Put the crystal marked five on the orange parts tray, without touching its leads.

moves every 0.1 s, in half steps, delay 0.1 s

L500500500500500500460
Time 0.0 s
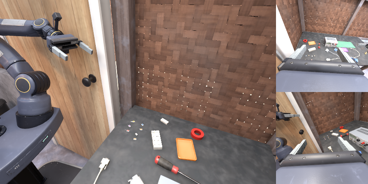C534 R431579287556513582578524443110e351514264 L441551389579533448448492415110e317529425

L504508495498502501460
L512522486496506505460
L524538474495508508500
L535554461495510510460
L541564455495510515460
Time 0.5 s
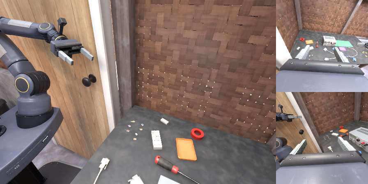C534 R431579287556513582578524443110e351514264 L445557385575534444444487418077e323527430

L546568452494510517460
R498498501 L546566452498508520470
L548566452501506521500
L550566456502504522500
L555566460504502523500
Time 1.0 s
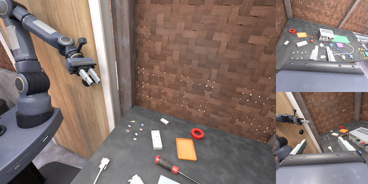C534 R431579287556513582578525443110e351513264 L458576371563546437442474423026e354515438

L558564465507498524500
L559562470510498524500
L565564475513496525500
L566564482513492522500
L568564489514490524500
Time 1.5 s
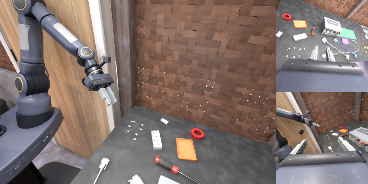C534 R431579287556513582578525443110e351513264 L476594363551565443450469419026e386509424

L569562498516488523500
L569558506517486520500
L571560513519484519500
L571560521520482518500
L568560524521480515500
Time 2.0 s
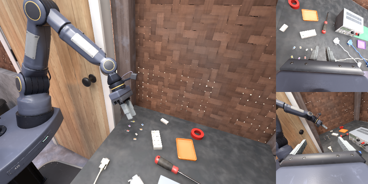C534 R431579287556513582578525443110e351513264 L496612363541582461467474409026e409513402

L567560530522476513500
L565562535523472512500
L558562535523472507500e551570402
L547562532521474504500e540576399
L533552524517476501500e529572413
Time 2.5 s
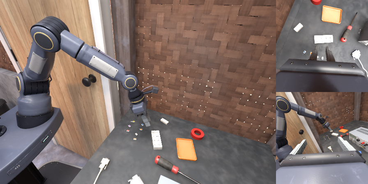C534 R431579287556513582578525443110e351513264 L514629372537592489492491401026e426528377

L518540515513482499500e516558432
L508524509509488499500e508540458
L502508503e503518482
L499500503e501506495
hold
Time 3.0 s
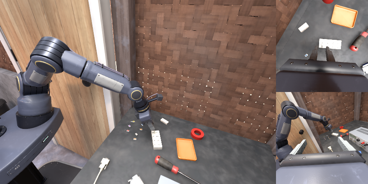C534 R431579287556513582578525443110e351513264 L518637374537593502504500400026e430541362

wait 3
L498498504
hold
hold
L498502501
L503512501e508516493
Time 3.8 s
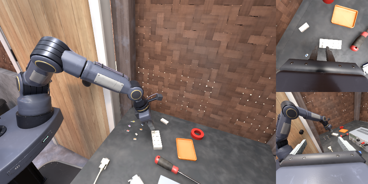C534 R431579287556513582578525443110e351513264 L518637375537593502504500400026e430541362

L507524500e512528486
L512530500e517532490
L512530500e519528496
L510528501e516524500
L507522500e514520501
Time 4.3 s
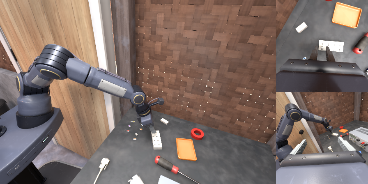C534 R431579287556513582578525443110e351513264 L520644374537593502504500400026e433547360

L504512500e508512502
Le503506501
hold
hold
L498498501500500500483
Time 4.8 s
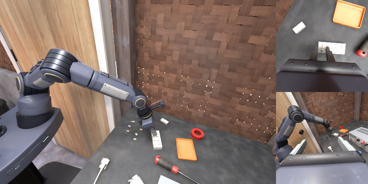C534 R431579287556513582578525443110e351514264 L521647374537593502504500400026e435550360

hold
hold
hold
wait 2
L499496503
L499490503
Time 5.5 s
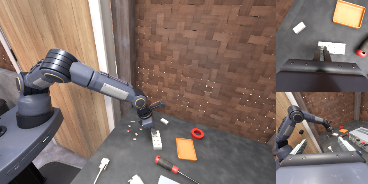C534 R431579287556513582578525443110e351514264 L521647374537593502504500400009e435550360

L498480501
L498474501
L498472501
L498470501
L498468501
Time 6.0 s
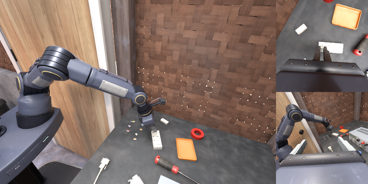C534 R431579287556513582578525443110e351514264 L521642374537593502504500400009e433547360

L499480503
hold
L498498501
hold
hold
hold
